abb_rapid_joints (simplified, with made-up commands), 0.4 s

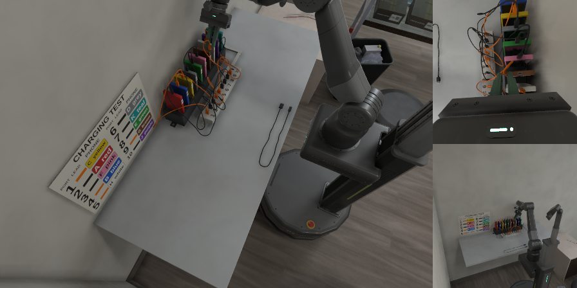R joints 10 48 50 29 88 -105, 671 -58 207, -2 49 -87, 100 3 0, 11. Torso joints 485. Base. Camera 276 705 991, 20 -41 -89, -90 -44 0
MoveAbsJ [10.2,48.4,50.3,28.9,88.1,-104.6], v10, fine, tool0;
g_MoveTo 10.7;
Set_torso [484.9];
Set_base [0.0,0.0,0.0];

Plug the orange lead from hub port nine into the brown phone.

MoveAbsJ [10.3,48.6,50.1,29.2,87.8,-104.8], v10, fine, tool0;
g_MoveTo 0.0;
Set_base [0.0,-0.2,0.0];
